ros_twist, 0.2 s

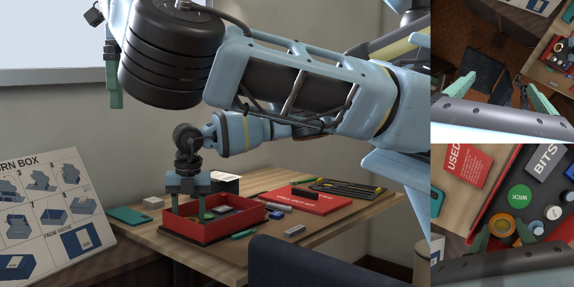R 623 -25 40, 1 -1 -100, -86 -52 0, 54. L 490 296 376, 1 0 -100, 0 -100 0, 110. Base. Camera 3 867 438, 51 -84 -19, -86 -52 -1

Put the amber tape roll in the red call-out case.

right_twist: {linear: {x: -0.001, y: 0.002, z: -0.012}, angular: {x: 0.00, y: 0.00, z: 0.00}}
right_gripper: {position: 0.053}
left_twist: {linear: {x: 0.000, y: 0.000, z: 0.000}, angular: {x: 0.00, y: 0.00, z: 0.00}}
left_gripper: {position: 0.110}
cmd_vel: {linear: {x: 0.000, y: 0.000}, angular: {z: 0.00}}
